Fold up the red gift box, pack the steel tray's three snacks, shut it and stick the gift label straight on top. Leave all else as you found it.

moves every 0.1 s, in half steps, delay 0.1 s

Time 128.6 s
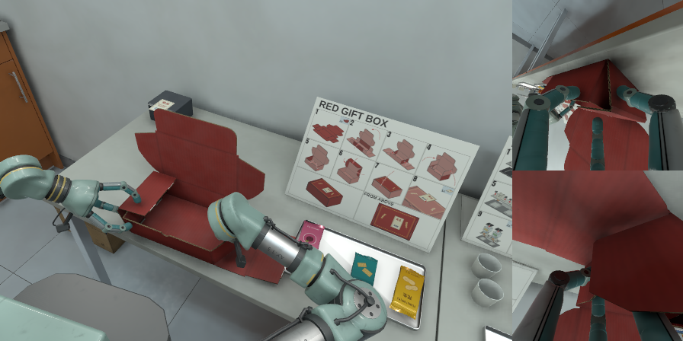C542 R495676389498583556403485519000t500492645i505504645m496504646e553647320 L431666390575564518438557554057t500539646i531482646m470483646e320649375

L507498496505522494500t500475490i472517484m527515484
L505496496503516495500t500490497i491505497m509506496
Lt500489498i494504499m506506499
Lt500494500i500500502m500502502
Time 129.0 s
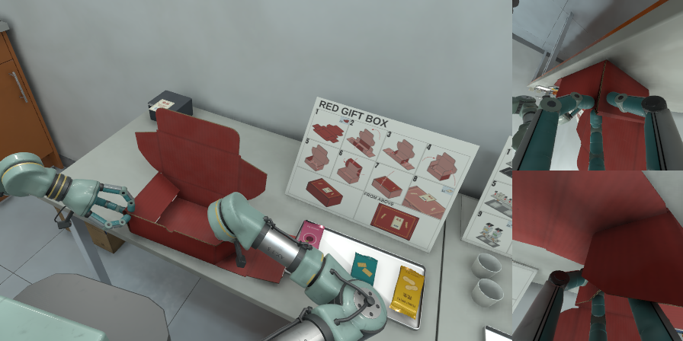C542 R495676389498583556403485519000t500492645i505504645m496504646e553647320 L431666389579561510447558563018t500524642i512493639m489491639e319650374

Lt500497501i504498503m496501503
Lt500501501i508496504m493499503
Lt500501501m493498503
Lt500503501i506497502m495497502
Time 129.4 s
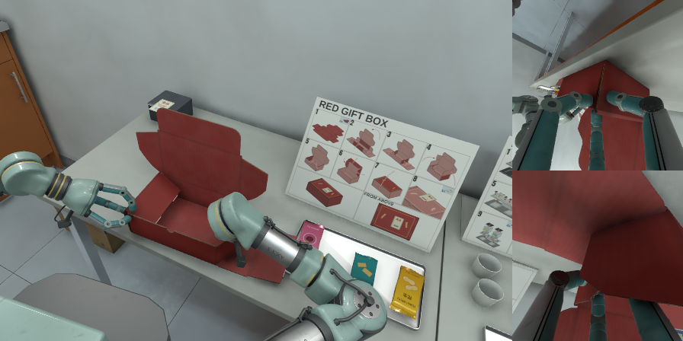C542 R495676390498583556403485520000t500492645i505505645m496504646e553647320 L431666389579560510448558563023t500524645i516491643m486491643e318650374

Lt500503501i504497501m495497502
Lt500504501i503497501m495498501
Li504497502m494497502
Lt500507501i507496501m491495501
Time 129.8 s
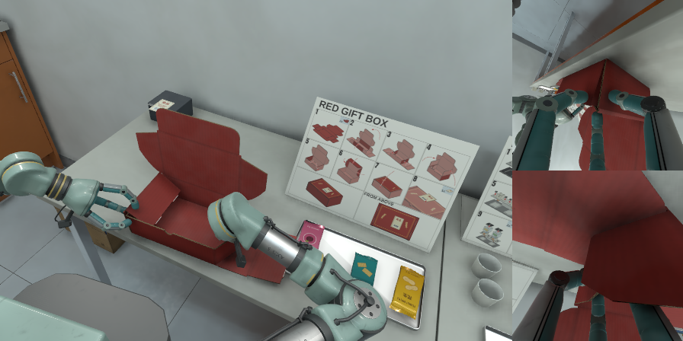C542 R496676389498583556403485520000t500492645i505505645m496504646e553647320 L432666389579560510448558563036t500528646i522487645m479488645e318650374

Lt500507501m493496501
Lt500506501
hold
Lt500499500
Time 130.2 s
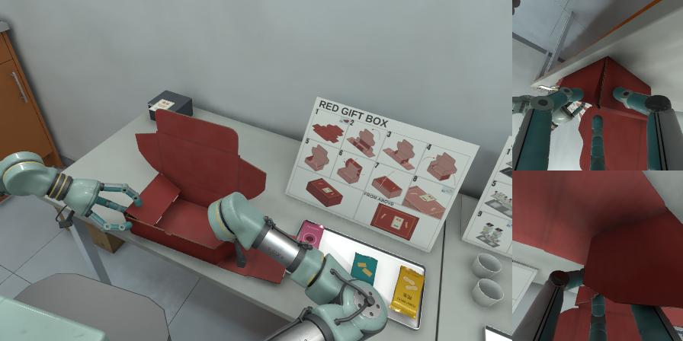C542 R496676389498583556403485520000t500492645i505505645m496504646e553647320 L432666389579560510449558563052t500536647i528483646m472483647e319650374

Lt500498500i500501501m501501500
R499506496 L501502502501510504500t500494500i497502501m504503500
R499500498 L502504508505524509500t500497500
R500494500 L504506513506534513500t500498499i498501499m502501499
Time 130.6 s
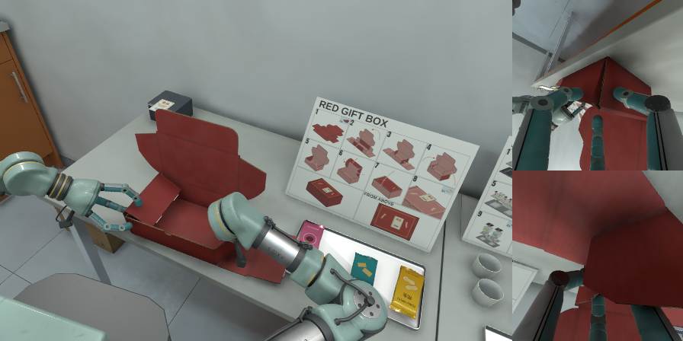C542 R496676389498583556403485519000t500492645i505505645m496504646e553647320 L432666389579561508449557564050t500534647i528484647m472484647e319650374

R500488500 L505504515508538512500t500495498i494504497m506503498
R499492498 L507504510508530512500
L509502503508516512500t500494499i493504498m506503498
R499500496498500501500 L511502496509506514500i496503499
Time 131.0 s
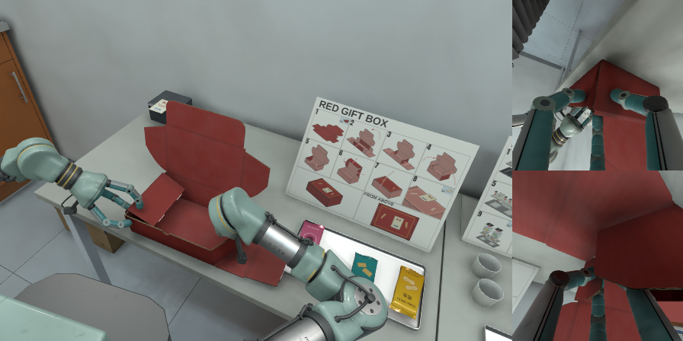C542 R496674390498584555403485520000t500492645i505504645m495504646e553645321 L432668392574567494460551576039t500530646i524486645m478487645e323647378

L515502493509502516500
L513502494
L509500495504500505500i498504499
Li498504500
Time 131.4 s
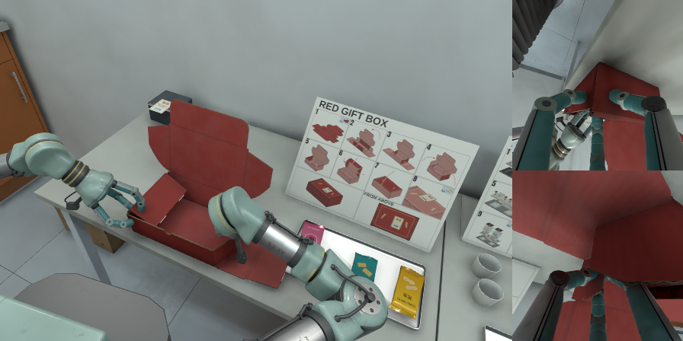C542 R496673390498584555403485520000t500492645i504505645m495504646e553645321 L434669392568573496458544580035t500528646i522486645m481489644e327644382

L503500497
L503500497500500500500
Lm501501500
hold
Li499503499
R496504495 L504502501500502500500t500499500i499501500
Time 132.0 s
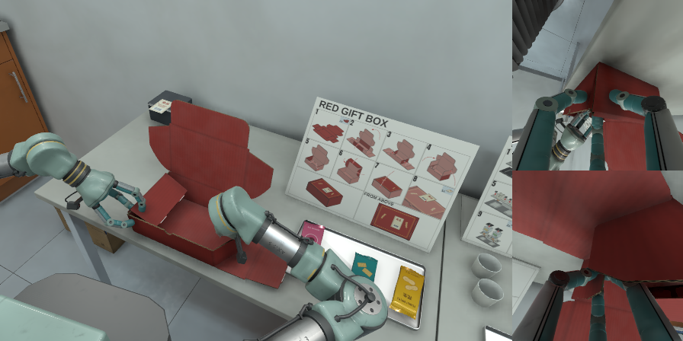C542 R496673390499584555403485520000t500492645i504505645m495504646e553645321 L434669392567574496458543580035t500528646i522487646m481489644e328644382

R496506493 L505504503502504501500t500501500i500499500m499500500
R496508489 L506506505503504503500i501500500m499499500
R496510487 L506506505503504503500
R496514489 L504506505503506503500i500501500
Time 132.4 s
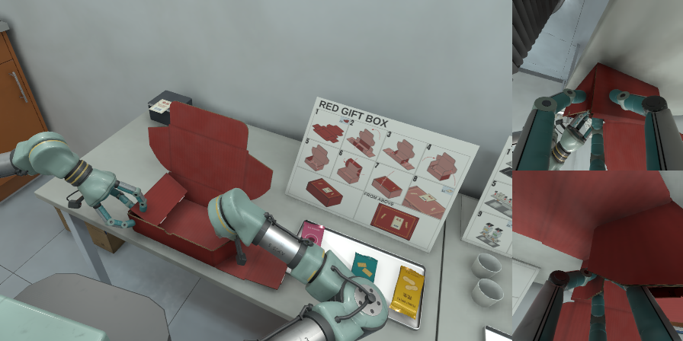C542 R496674389499584555403485520000t500492645i504505645m495504646e553645320 L434669392567575496459541581037t500529645i523485646m480488644e329643382

R496520493 L504506505503506503500
R497520497 L507512502509502514500
L512522498517498528500m500501500
L516536497524492543500i498502499
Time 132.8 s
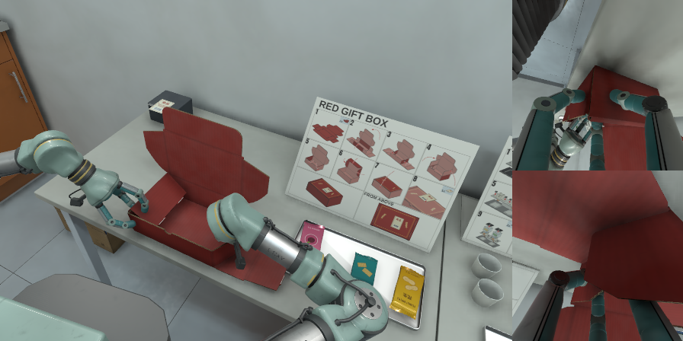C542 R495676388499583555403485520000t500492644i504505645m495504646e553646319 L435671393562579497459536584039t500529645i524485646m480487644e331642384

L515546495525488549500t500501500i498503499
L511538496519488540500
L506522498511492522500t500499500m501502499
Rt500527481 Lt500502501i501501500m497499501
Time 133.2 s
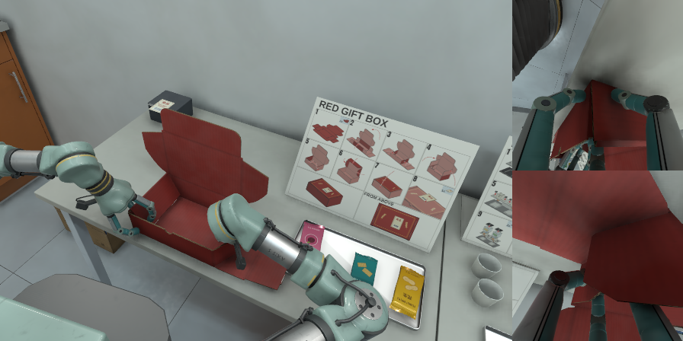C542 R496676388499583555403485520000t500492644i504505645m495504646e553647319 L436678393539592511448512584040t500531646i524486646m479487644e343635390

L500502500t500498500i497502499m500501501
Lt500493498i492505497m506503499
Lt500490497i488507496m511506496
Lt500492498i490506497m508504497
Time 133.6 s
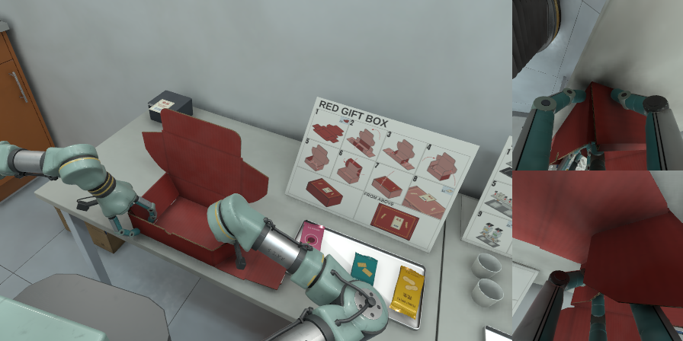C542 R496676388499583555403485520000t500492644i504505645m495504646e553647319 L436679393537592512447511584038t500531646i523486645m480489645e345634391

Lt500495499i494504499m501501500
Lt500496499i496504499m497498502
Lt500494498i494505498m498499501
L498498499503500503500t500484494i482512491m512508493
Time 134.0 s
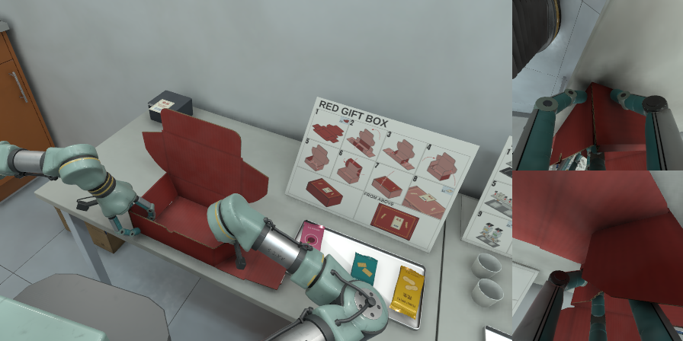C542 R496676388499583555403485520000t500492644i504505645m495504646e553647319 L436679393537592512447511584035t500530646i522487646m483489644e345634391

L495496497505498509500t500473488i470519480m526516482
L493496496506498513500t500470484i467521475m528517478
L494494495508498512500t500471485i471522477m518510488e519474507
L493494496508496512500t500473486i475523479m512506495
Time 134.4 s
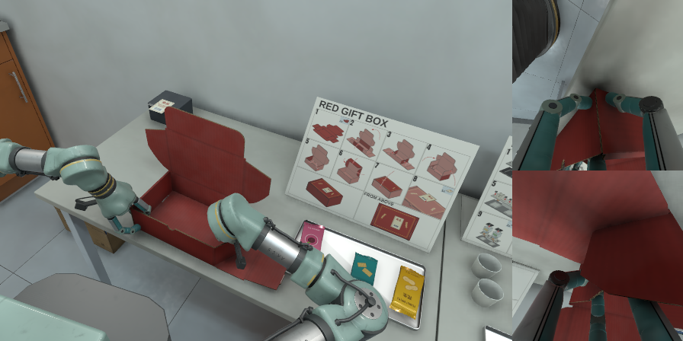C542 R496676388499583555403485520000t500492644i504506645m495504646e553647319 L435679393532594514446506584011t500522643i511489642m497498636e347632391

L490494495507496510500i477524479m512506494
L490494495505498511500i478524478m515507490
L490496495505498511500i480523479m518508487
L493496498505498509500
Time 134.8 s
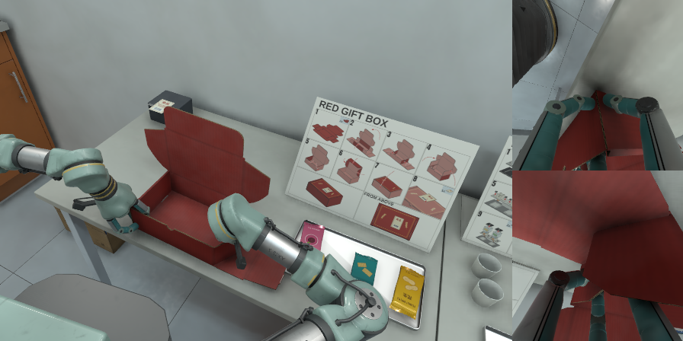C542 R496676388499583555403485520000t500492644i504506645m495504646e553647319 L433678392524595519444498583008t500518643i508492642m494498640e350627392

hold
hold
L498498499i481523479
hold
hold
Lt500477485i482524479m519506487
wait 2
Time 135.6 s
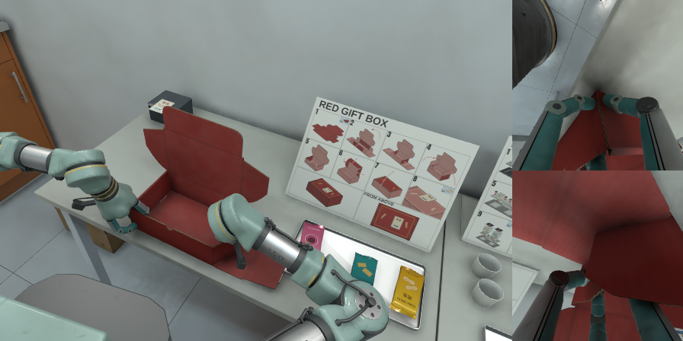C542 R496676388498583555403485520000t500492644i504505645m495504646e553647319 L433678392521596520443495582007t500518643i508493641m494498640e351625393

R497502497t500515492i482488486m520488485
R497498497t500499500i499500500m501500500
Rt500499500i501500500m499500500
R499498498t500498499i502501499m498501499 Lt500476484i482524479m518505488
Rt500497499i503501499m498501499
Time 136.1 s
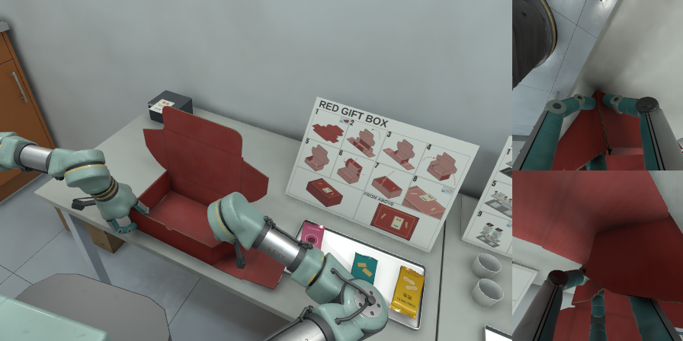C542 R495676388498584554403485520003t500490645i506507646m493505647e553646320 L432679392521596520443495582007t500518643i508493641m494499640e351625393

R500492494t500492500i509503500m491505499
R498456473t500485502i515505501m489506500
R494416452t500489502i511504501m490505500
R470390457494496508500t500496501 Lt500478486i484522482m515503491
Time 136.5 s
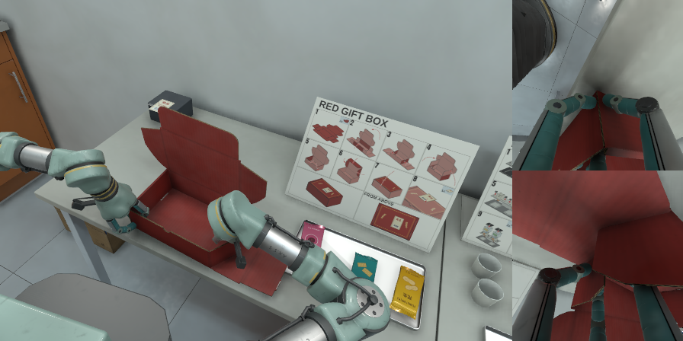C542 R495671385498584554403485520024t500478646i516511646m484510646e553645320 L432679392521596520443495582007t500517642i509495641m494498640e351625393

R442390482486494515500i502500500 Lt500482490i490520488m509500497
R415402516481490520500 Lt500480487i487522484m512502493
R400420541482490522500 Lt500477485i483521481m516504490
R393448560482490524500 Lt500477485i479518480m518507487
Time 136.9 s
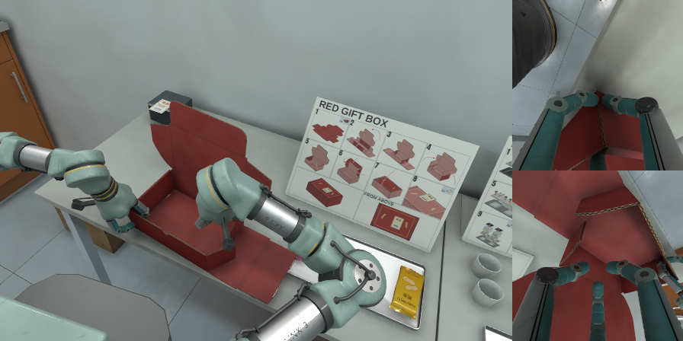C542 R484653383488587547404477517030t500477646i520511646m480512646e550633327 L432678392521596520443495582007t500516642i512500641m494497640e351625393

R391472573482490524500 Li479516481
R390490580482488524500 Lt500479486i478514481m517509487
R392496583482488524500 Li477512481
R394500585483490526500 Lm517510487
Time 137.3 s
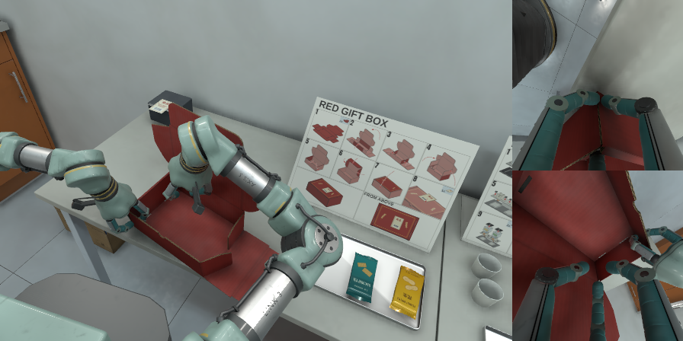C542 R464648397472589534407465514030t500477646i520511646m480512646e534631344 L432679392521596520443495582007t500515642i513502641m495496640e351625393

R398506584485492526500 Li476511482m517511487
R406518577489492520500
R422532566492494515500
R448540543 Lt500480487i476509482m517512486
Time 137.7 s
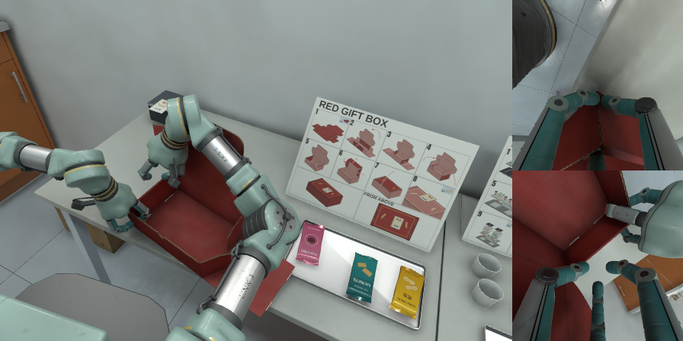C542 R444650412457587523412454513030t500477646i520511646m480512646e516633355 L432679392521596520443495582007t500515642i513502641m495496640e351625393

R477542520
R495528504 Li475508482m517513485
hold
Li475507483m517514485
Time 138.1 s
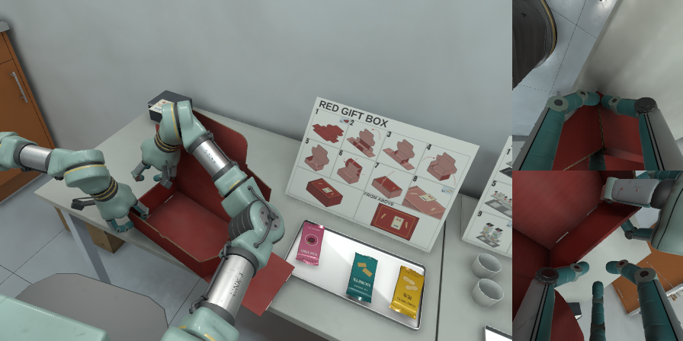C542 R439657416455587522413452513030t500477646i520511646m480512646e509638358 L432679392521596520443495582007t500514642i512502641m495496640e351625393

R501498498 Lt500485491i480503489m511511491
Lt501489493i483500492m507509494
Li483500492
Lm509510493
R503498495 Lt501490494i485501493m511510492
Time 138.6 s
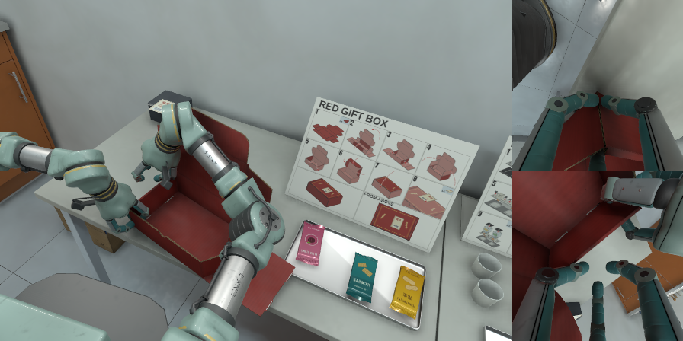C542 R439657416455587522413452513030t500477646i520511646m480512646e509638358 L432679392521596520443495582006t500514641i510499641m492496641e351625393

R503500495 Li486501493m512510491
Li486500493
hold
Li486500493
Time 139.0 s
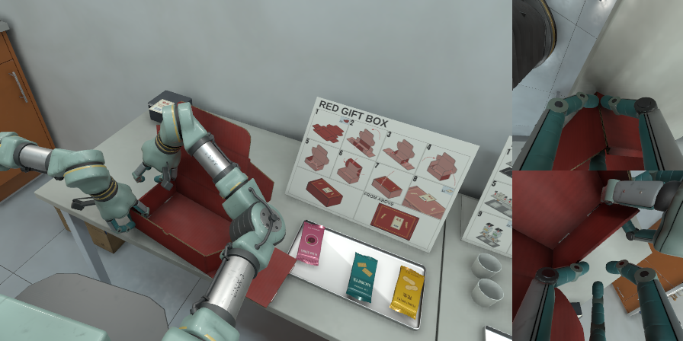C542 R440657416455587522413452513030t500477646i520511646m480512646e509638357 L432679392521596520443495582006t500514641i509499641m491496642e351625393

Lm512511490
Li485499493
R503496497500504500500 Lm513511490
R510496497500510500500 L501500498
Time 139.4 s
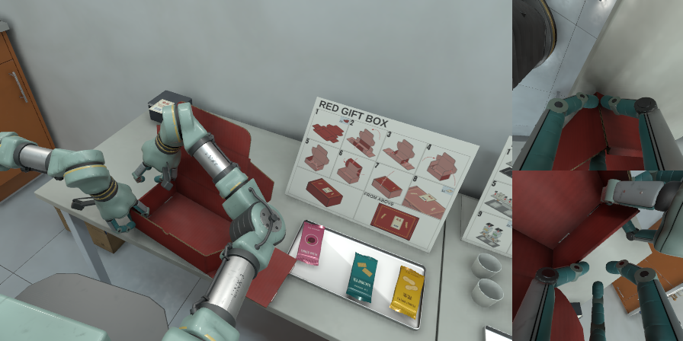C542 R440657416455587522414452513030t500477646i520511646m480512646e509638357 L432679392521596520443495582006t500514641i509498641m491496642e351625393

R514496498500516500500 L501502498t500487493i482501490m516513487
R516496497500518500500 L501504498t500485491i479503487m520515483
R512500498500516500500 L501504498t500482489i476505484m523516480
R508508498 Lm523516479
